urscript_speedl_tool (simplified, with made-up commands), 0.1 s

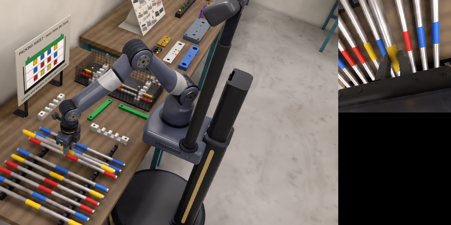R -177 1219 1094, 0 100 -1, 35 0 94, 19. Base. Camera 2137, 14 64 76, 98 -21 0

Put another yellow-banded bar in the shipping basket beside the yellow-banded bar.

speedl(in_tool([0.007, 0.081, -0.193, 0.00, 0.00, 0.00]), a=5)
rq_move(255)
set_base([0.000, 0.000, 0.00])
